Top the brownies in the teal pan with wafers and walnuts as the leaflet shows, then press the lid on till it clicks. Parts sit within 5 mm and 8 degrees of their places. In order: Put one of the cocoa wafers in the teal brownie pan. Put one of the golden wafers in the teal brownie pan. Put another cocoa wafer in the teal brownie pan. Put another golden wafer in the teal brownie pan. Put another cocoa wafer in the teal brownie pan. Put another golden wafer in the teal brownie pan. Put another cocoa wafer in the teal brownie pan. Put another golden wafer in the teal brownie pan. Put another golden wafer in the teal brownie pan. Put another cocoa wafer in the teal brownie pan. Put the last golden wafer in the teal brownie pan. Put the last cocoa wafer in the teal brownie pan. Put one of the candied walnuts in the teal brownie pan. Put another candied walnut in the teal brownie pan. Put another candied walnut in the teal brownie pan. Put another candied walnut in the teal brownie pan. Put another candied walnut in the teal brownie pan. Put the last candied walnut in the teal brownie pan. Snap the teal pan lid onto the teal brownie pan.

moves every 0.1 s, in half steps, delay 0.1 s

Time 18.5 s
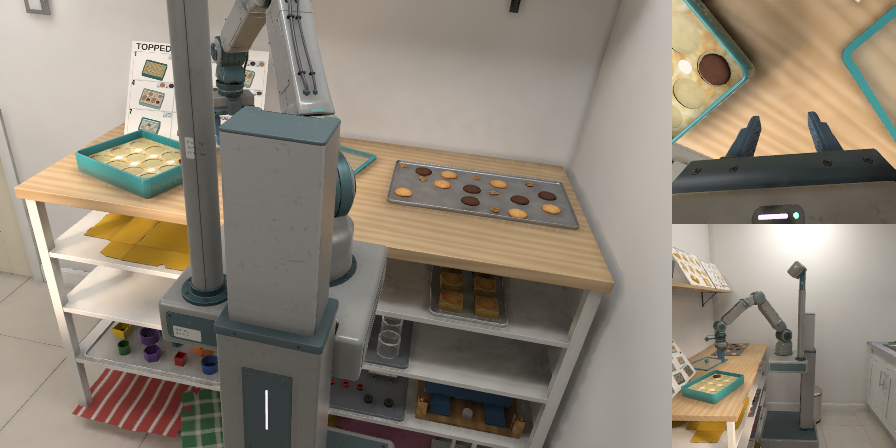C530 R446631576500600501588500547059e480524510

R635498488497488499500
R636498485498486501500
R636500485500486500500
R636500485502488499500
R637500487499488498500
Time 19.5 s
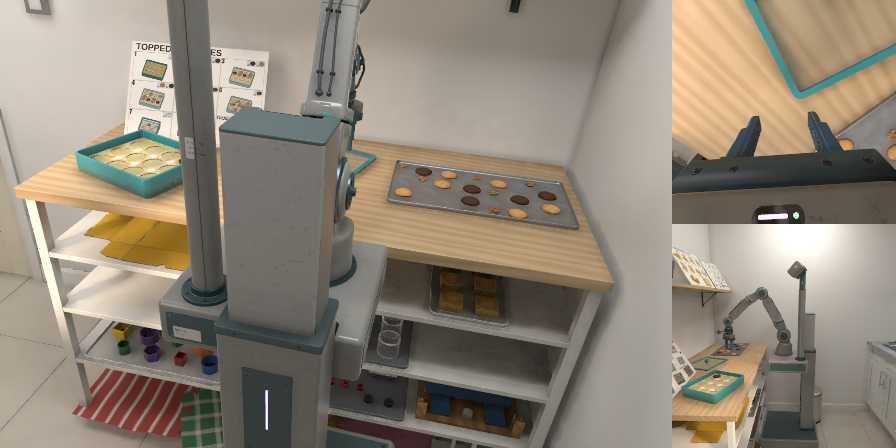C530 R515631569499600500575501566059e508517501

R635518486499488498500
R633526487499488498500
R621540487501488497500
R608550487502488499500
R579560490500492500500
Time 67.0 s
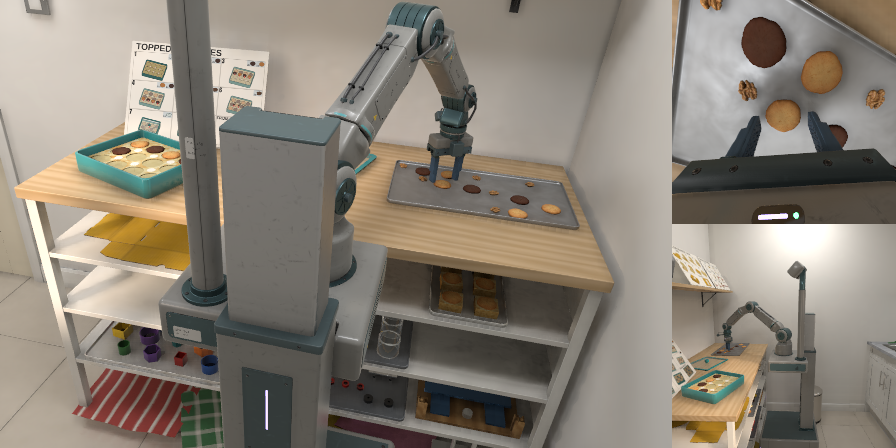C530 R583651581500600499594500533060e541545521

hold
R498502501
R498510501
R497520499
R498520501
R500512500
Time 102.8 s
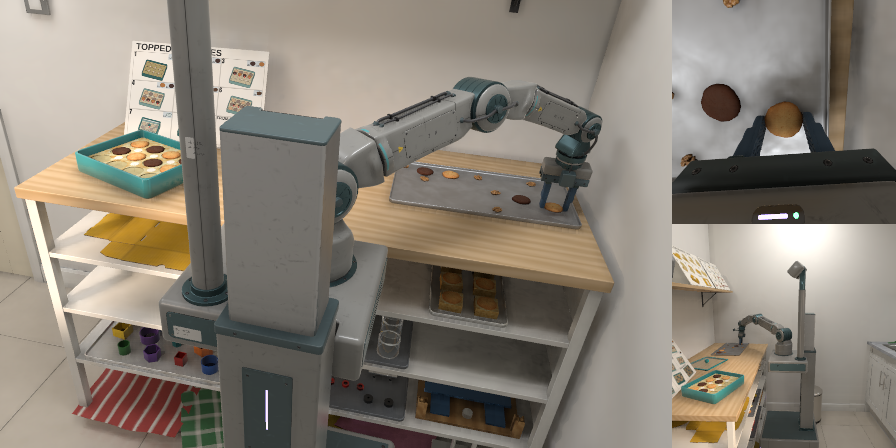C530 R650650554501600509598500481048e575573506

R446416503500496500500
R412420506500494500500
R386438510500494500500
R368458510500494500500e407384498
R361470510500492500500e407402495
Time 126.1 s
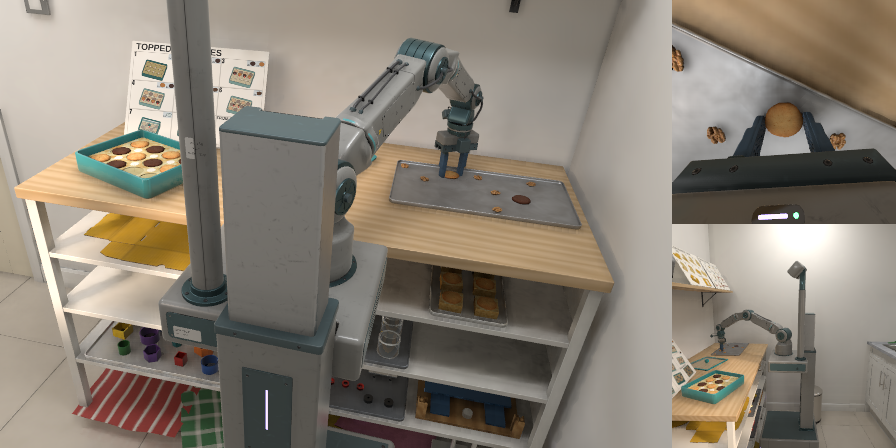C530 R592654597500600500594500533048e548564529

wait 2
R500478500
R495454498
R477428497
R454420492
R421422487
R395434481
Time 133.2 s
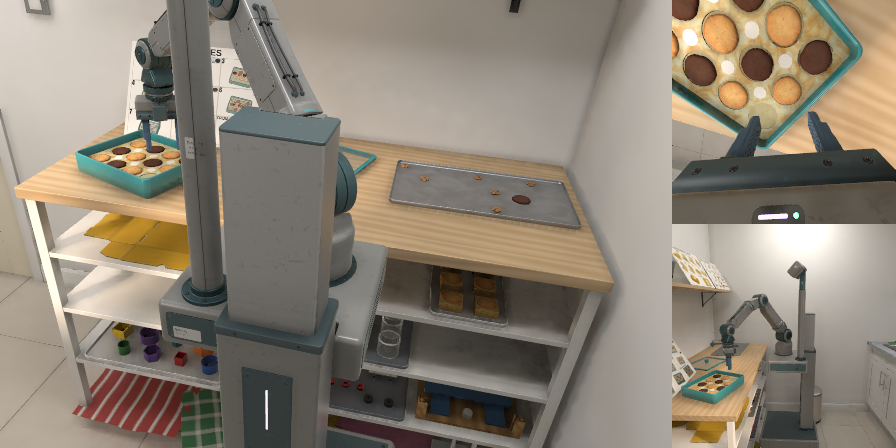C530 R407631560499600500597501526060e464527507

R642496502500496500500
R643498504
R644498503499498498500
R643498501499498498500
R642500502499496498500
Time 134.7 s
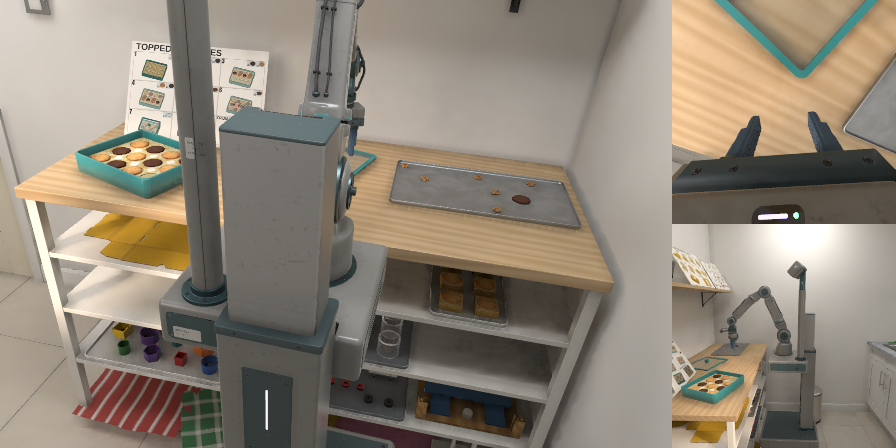C530 R516630562500600500594500533060e507515497

R642500502e547514517
R642500502500496500500
R642502502
R643502501501498497500
R643500501501498497500
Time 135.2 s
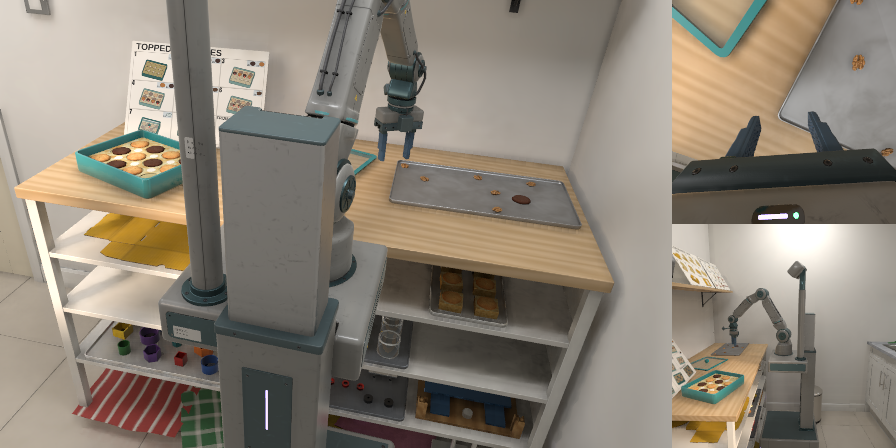C530 R552630563499600500593501536060e521520502

R642500502
R641502501500498500500
R642504502500496500500
R642506502
R641508501
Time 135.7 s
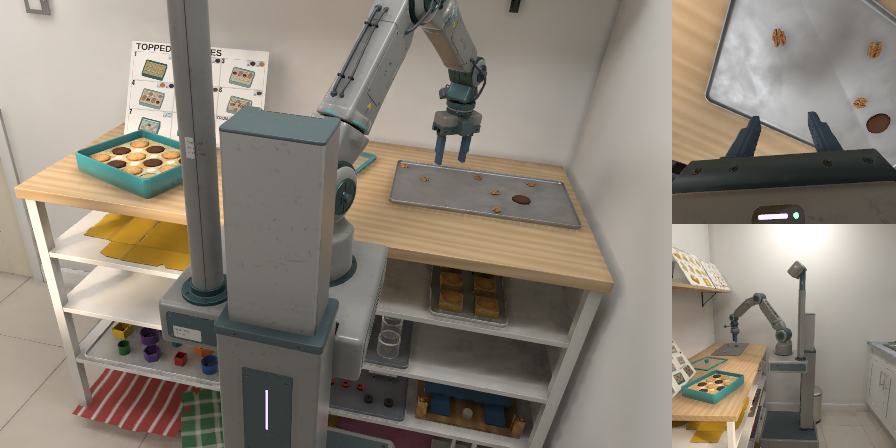C530 R588630563499600500592501538060e540531507

R641516501502498499500
R639526502
R630540502501496497500
R614550502
R586560502
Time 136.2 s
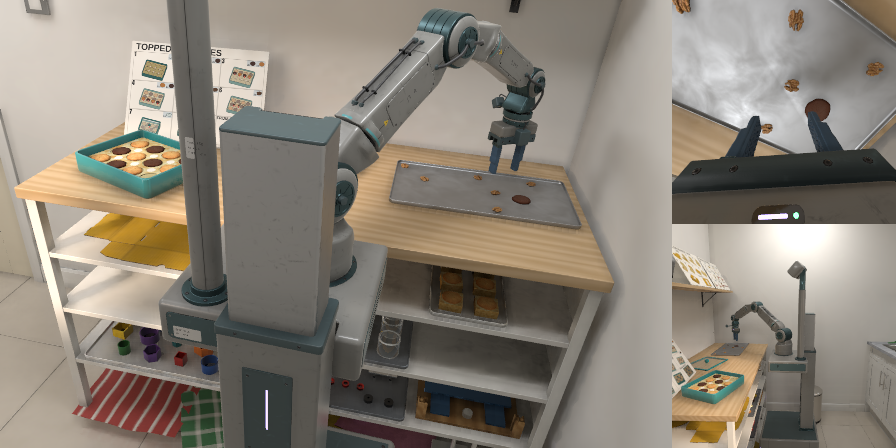C530 R622636564500600500591500541060e561553511

R558566501
R529560502
R511546503
R501524502
R500508500500500500500
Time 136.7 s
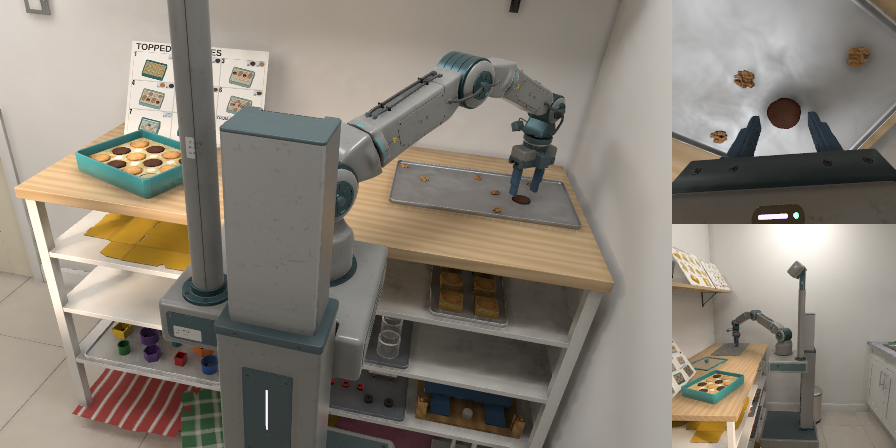C530 R633650564500600500591500541060e567566513

hold
hold
R497512499
R499522498
R500522500
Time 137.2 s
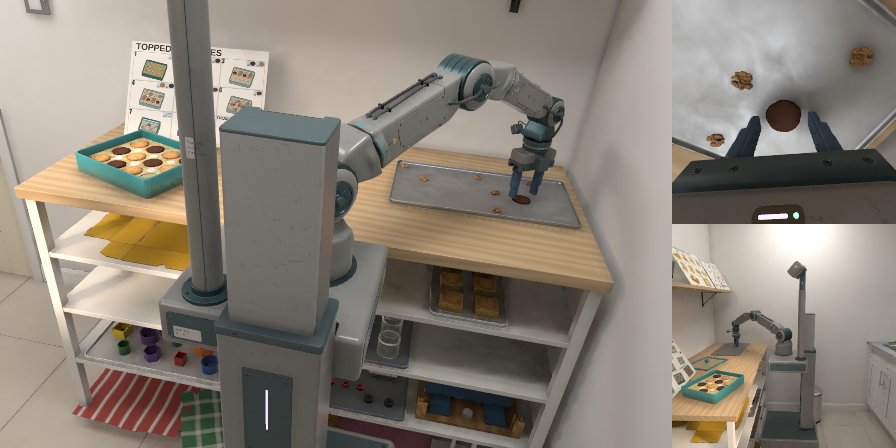C530 R633652564500600500591500541060e567567513

R500512500
R500506500
hold
R500500500500500500483
hold
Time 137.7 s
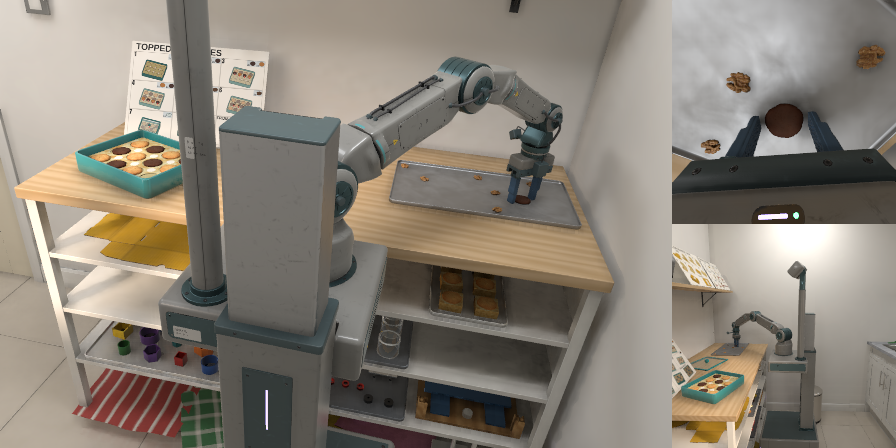C530 R633654564500600500591500541060e568568513

hold
hold
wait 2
R500478500
R496452500
R474424499
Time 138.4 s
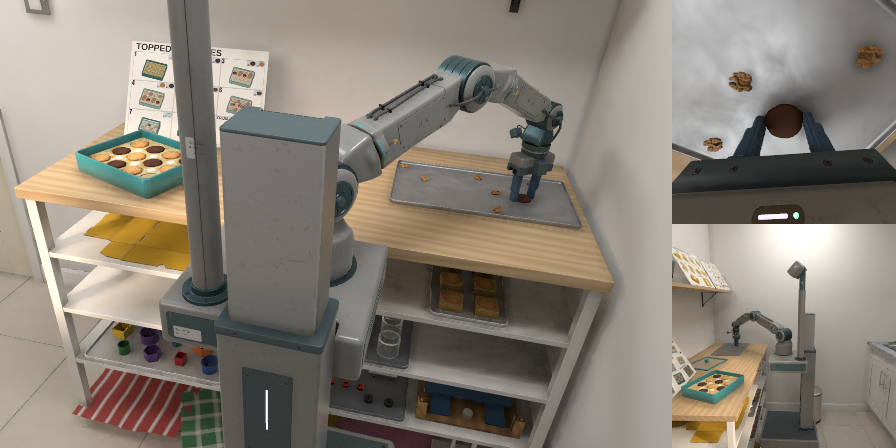C530 R633650564500600500591500541048e567566512

R448414497
R413420496
R387436495
R370454493
R363468493
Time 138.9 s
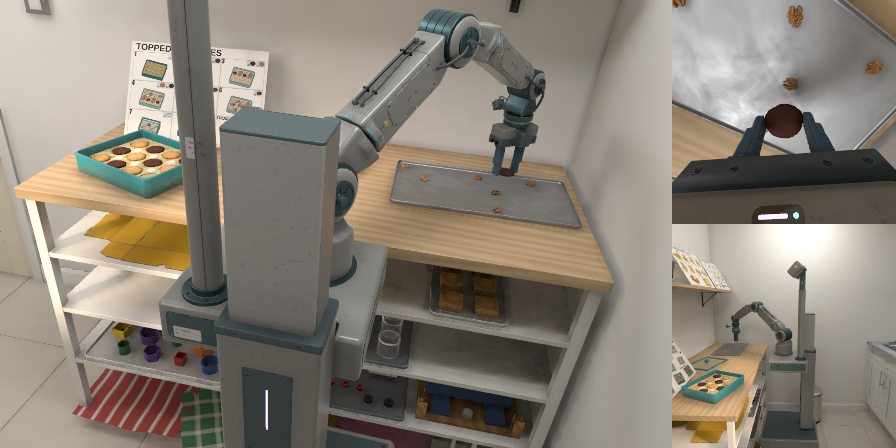C530 R610633563501600501591499541048e551540508

R361480494
R359488495
R358494493
R358496493
R360498492
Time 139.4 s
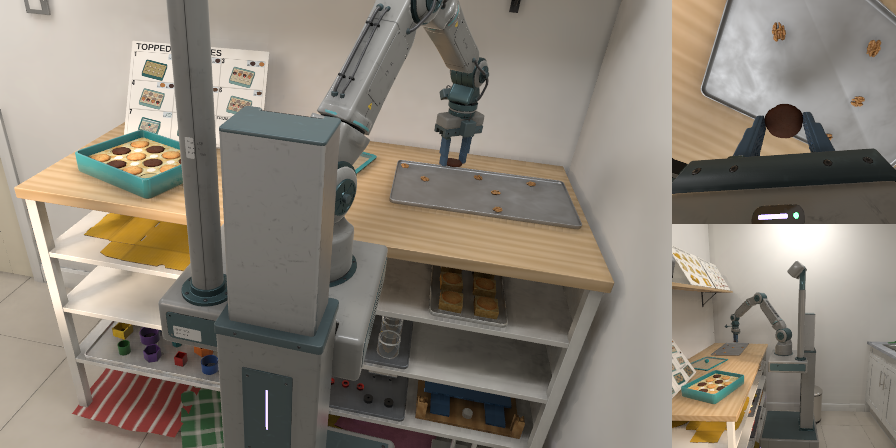C530 R578630561501600500591499541048e535526503

R360498492
R358498493
R358498493
R358500493
R360500492499498503500
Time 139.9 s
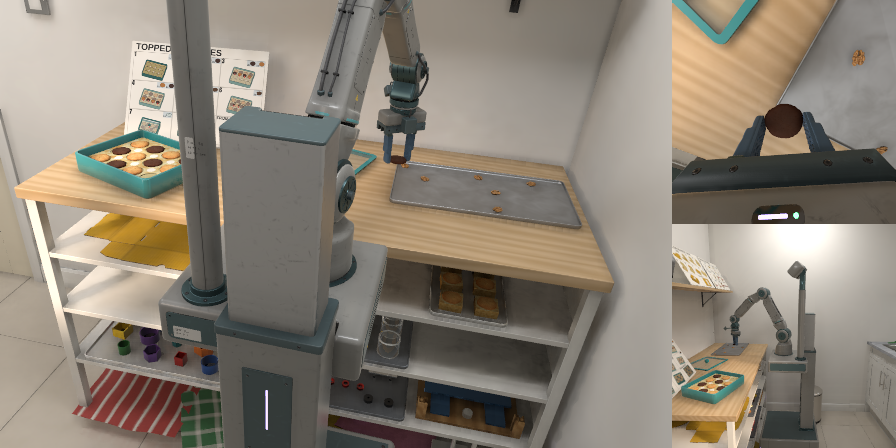C530 R542630559501600500591499541048e517517497

R361498494
R358498493
R358500493
R358500493
R360500492
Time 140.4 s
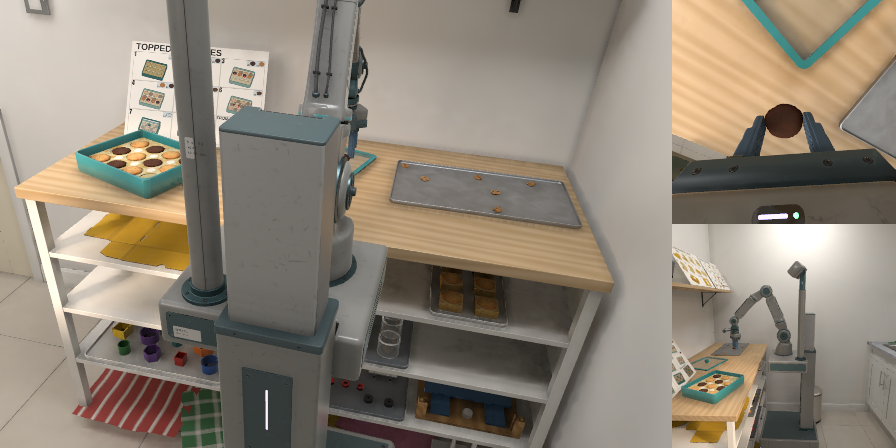C530 R507630557500600500591500541048e504513493

R358498493
R358498493
R358500493
R360500492
R360500492
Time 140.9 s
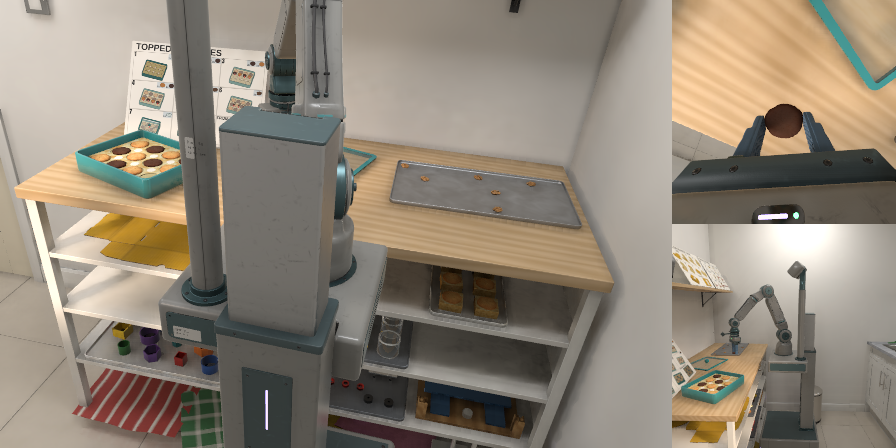C530 R471630555500600500591500541048e493513493

R360500492
R358500493
R358500493
R360502492
R359504490
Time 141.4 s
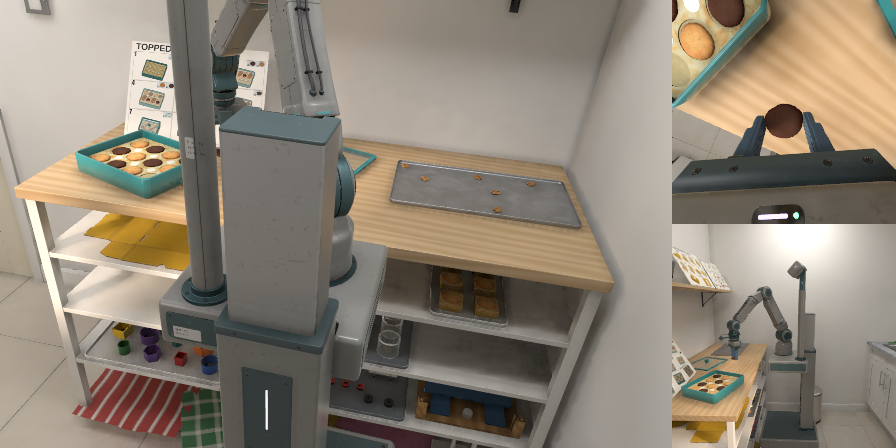C530 R431630553501600500591499541048e476519500

R360506492
R365510494
R374516493
R395524493
R416530495
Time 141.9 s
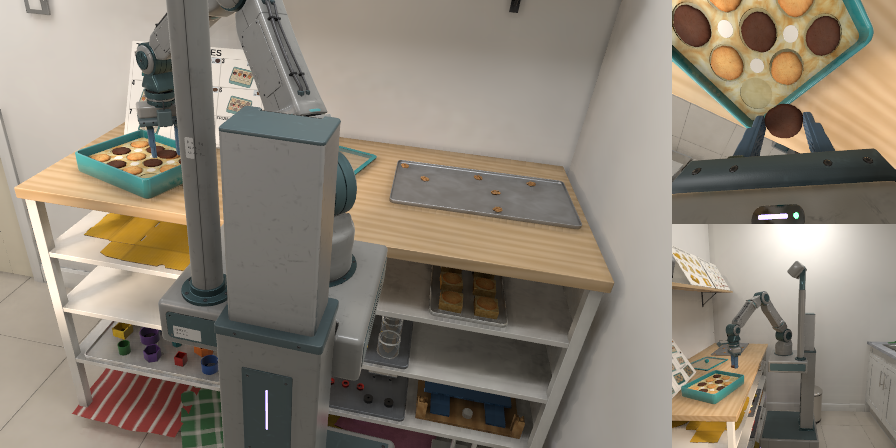C530 R401632551501600500591499541048e462527505

R448534497
R474532499
R493522499
hold
hold
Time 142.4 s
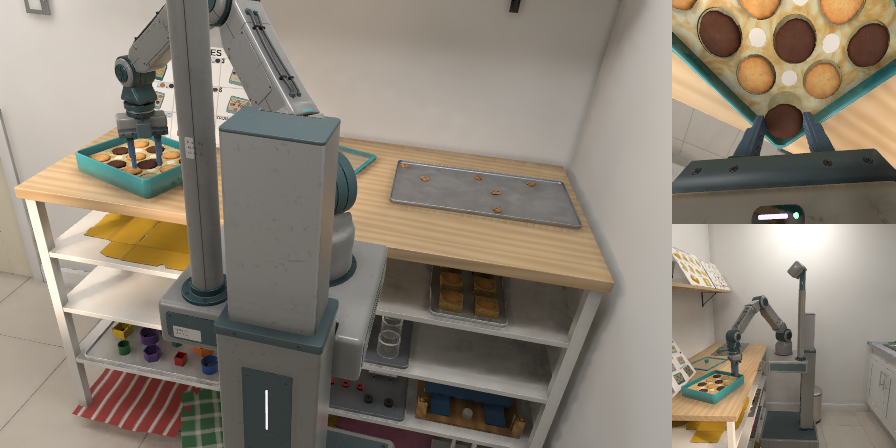C530 R391639551500600500591500541048e452535508

R500498500
R500502500
R501514502
R502528503498502501500
R502534503
R501530502
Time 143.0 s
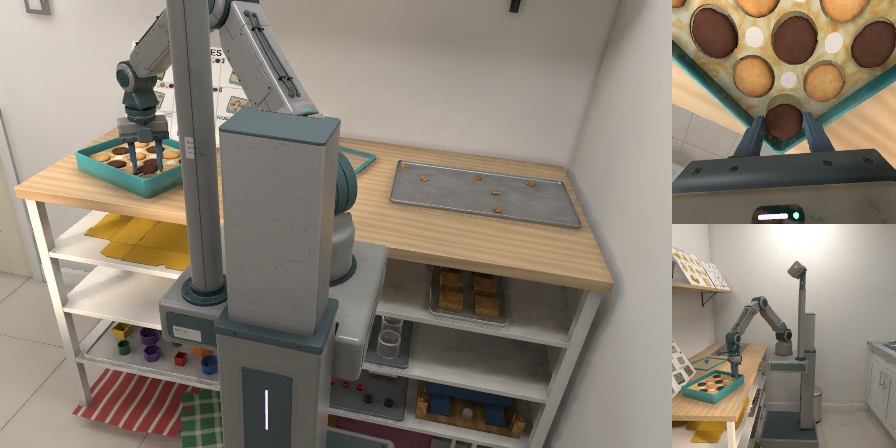C530 R391643551500600500591500541048e452536510

R500520500
R500512500
R500506500
R502502499500500500515
R502500499500500500506
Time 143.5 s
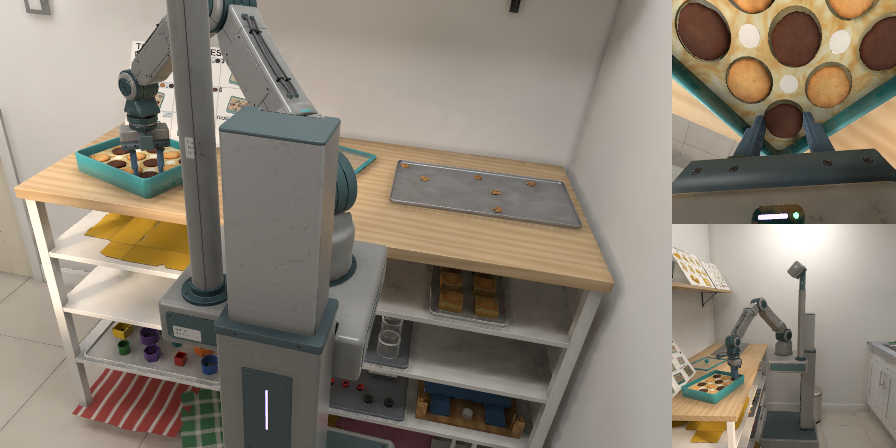C530 R391647552500600500591501541050e451538511

hold
hold
hold
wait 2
R500476500
R505452502
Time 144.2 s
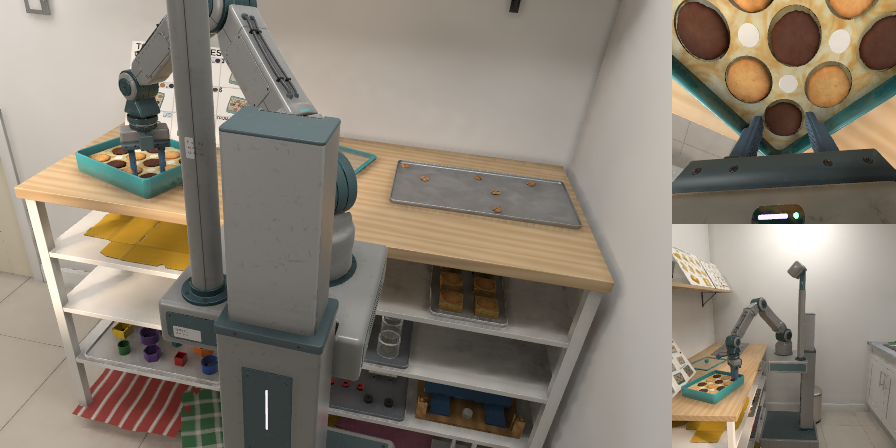C530 R391646551500600499591500541054e451538511

R529434507
R561434511502502499479
R597446521503504501500
R621462523501506502500
R635478527500506500500
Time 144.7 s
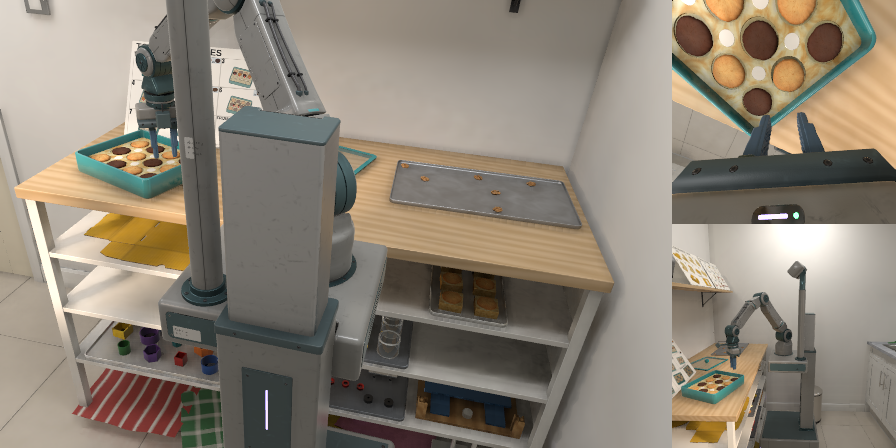C530 R406632554499600501592500539033e460528507

R638486528502506499500
R638494528502506499500
R639496527503508501500
R640498528503508501500
R638498528502508499500
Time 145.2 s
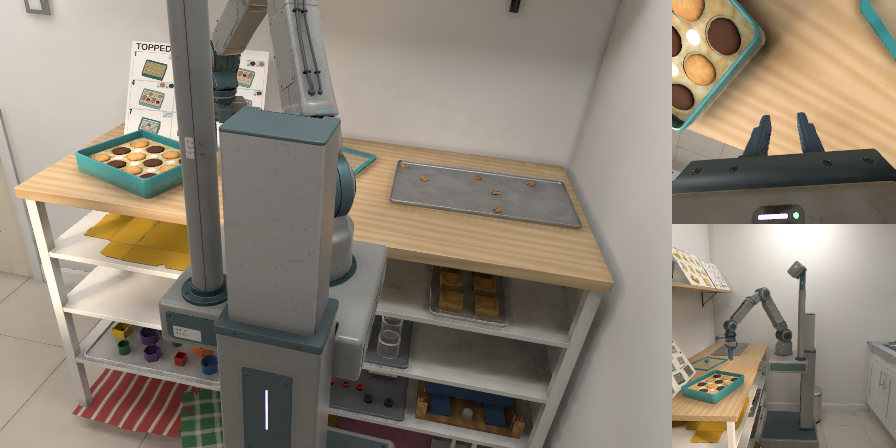C530 R441630561498600503594501533033e479519502

R638500528502506499500
R638500528502506499500
R639500527503506501500
R639500527503508501500
R639500527502508499500
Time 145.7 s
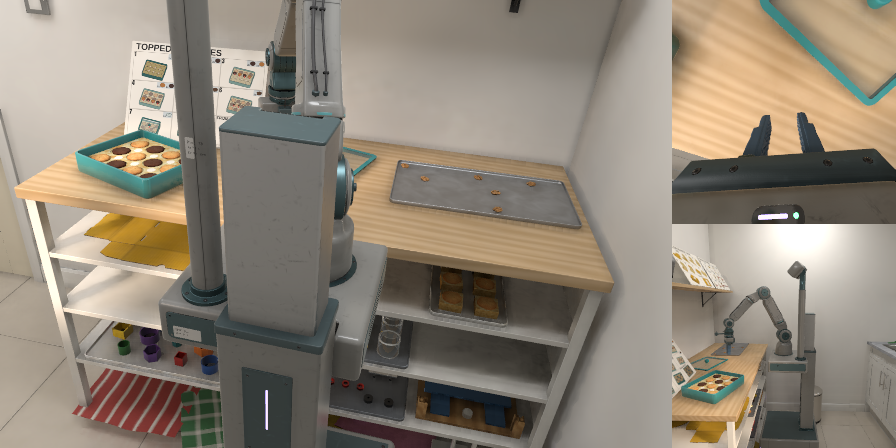C530 R476630568498600505596501528033e493516500

R639500527502508499500
R638500528502506499500
R638500528502506499500
R637500526502506499500e544514517
R638500525503508501500e546516520
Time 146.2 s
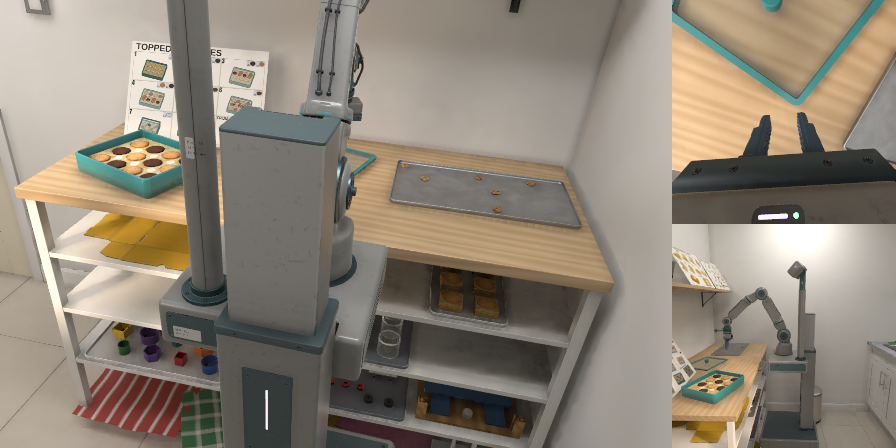C530 R511630575498600506598500522033e505518502

R638500525503508501500
R639500527502508499500
R638502528503506498500
R638502528504506500500
R638502528503508501500
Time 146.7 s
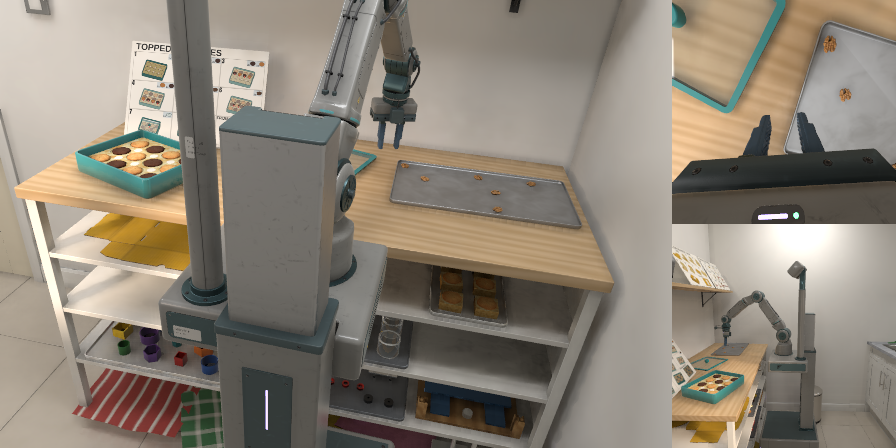C530 R545630582498600508599500516033e519523508

R639502527502508499500
R637504526502506499500
R637508526503506498500
R637518526504508500500
R634526525504508500500
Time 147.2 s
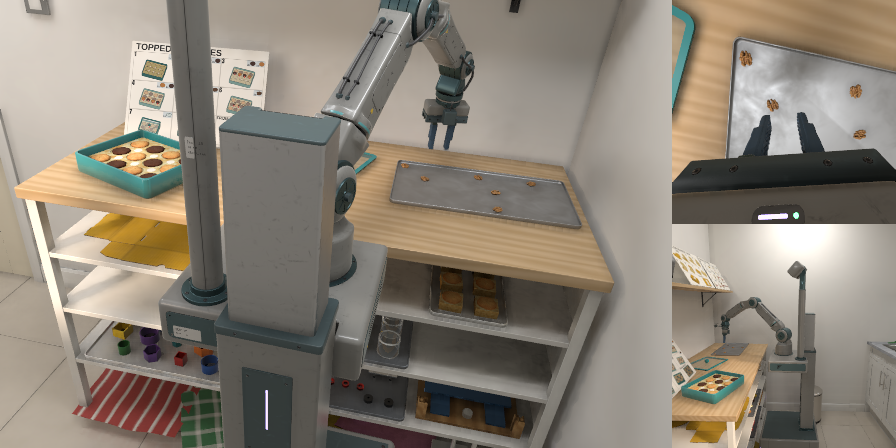C530 R581631589499599510599500510033e536536515

R626538523502506499500
R611548522502506499500
R583560517
R557564511502504499500
R529558507
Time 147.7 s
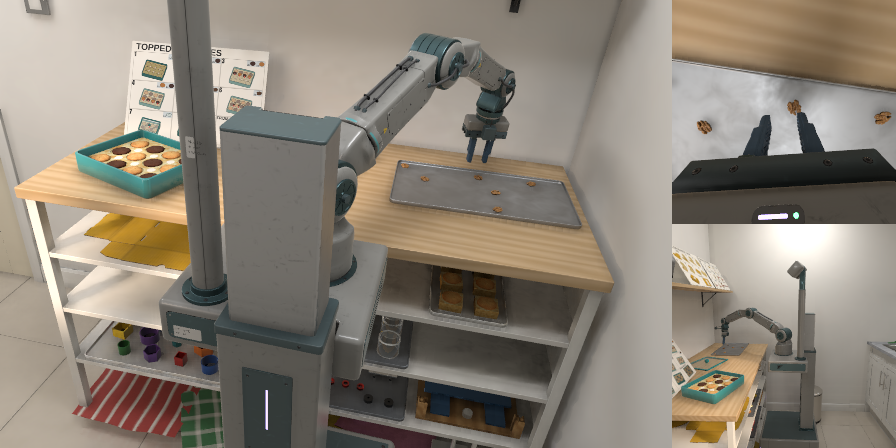C530 R609644594499599511600501505033e555563523

R511544503
R501524502502500499500
hold
hold
hold
R499512498
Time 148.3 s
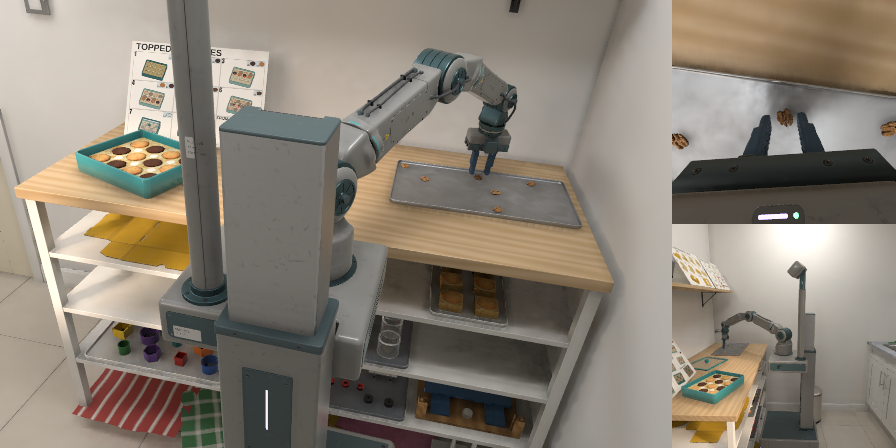C530 R611650595499599512600500504033e557567524

R501522497
R501522497
R502512499
hold
R500502500
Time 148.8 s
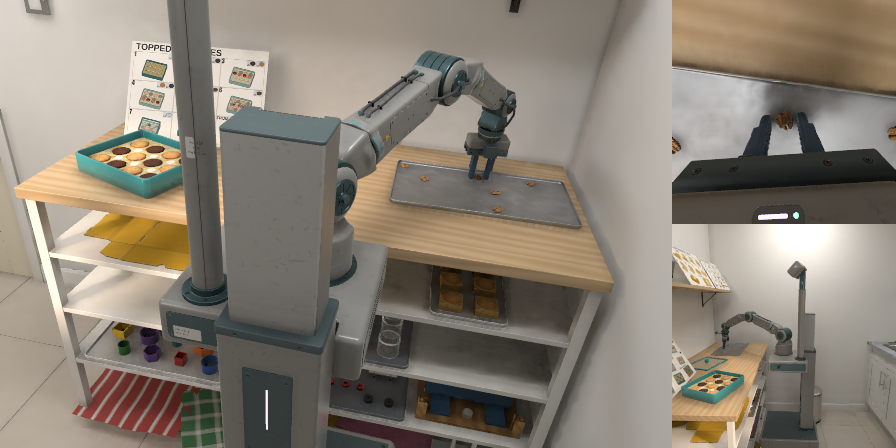C530 R611654595499599512600500504033e557569524

R500500500500500500485
hold
hold
hold
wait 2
R498478501
